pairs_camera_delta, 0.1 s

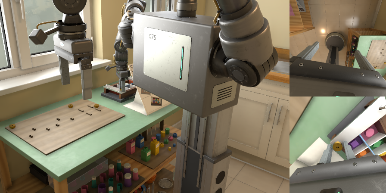R -139 -49 1698, -2 92 39, -35 -37 86, 36. L -170 -25 675, -2 92 38, -62 -31 72, 110. Base. Camera 693, 2 -92 -38

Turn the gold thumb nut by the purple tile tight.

R: position x=+0 y=+0 z=+0 rotation rx=+0.4 ry=-18.9 rz=-7.9 grip=-16 | L: position x=+0 y=+0 z=+0 | base forward=+0 left=+0 turn_left=+0.0
